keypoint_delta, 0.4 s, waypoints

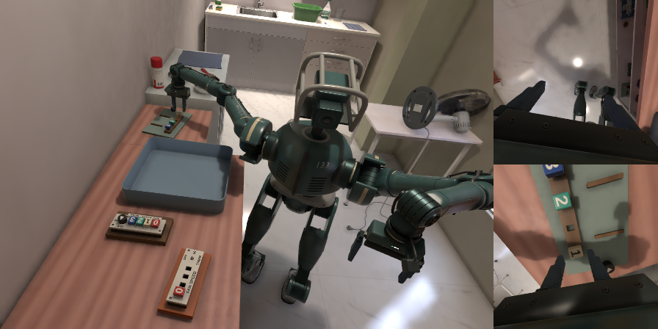R -276 755 1381, 1 100 0, -97 1 22, 43. L 386 585 386, 0 100 0, -91 0 42, 110. Base. Camera 1630, 7 62 78, 99 -12 0

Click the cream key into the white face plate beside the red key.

R500526499500499500499499500 L500500500 B500500500
